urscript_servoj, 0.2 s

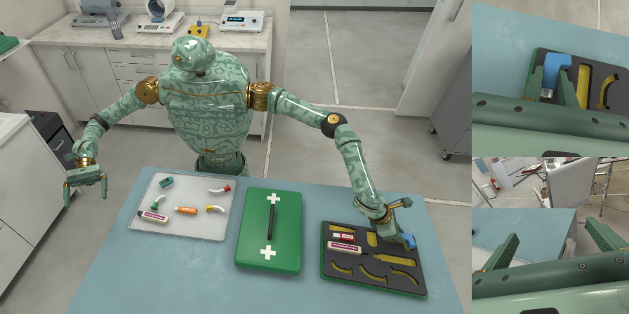R joints 29 59 -9 117 -131 37 -2, 617 -312 162, 88 41 -23, 42 -91 0, 110. L joints 111 64 -120 53 -140 77 67, 543 749 56, 4 68 -73, 100 -6 0, 24. Torso joints 203. Base. Camera 1087 321 931, -68 -14 -72, -16 99 -4
servoj([0.4977, 1.0373, -0.1534, 2.0396, -2.2888, 0.6484, -0.0431]) # right
rq_move(0) # right
servoj([1.9392, 1.1123, -2.0881, 0.9167, -2.4449, 1.3513, 1.1748]) # left
rq_move(199) # left
set_torso([0.203])
set_base([0.000, 0.000, 0.0000])

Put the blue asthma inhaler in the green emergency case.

servoj([0.4972, 1.0370, -0.1535, 2.0391, -2.2882, 0.6475, -0.0436]) # right
servoj([1.9324, 1.1084, -2.0856, 0.9095, -2.4400, 1.3461, 1.1737]) # left
rq_move(253) # left
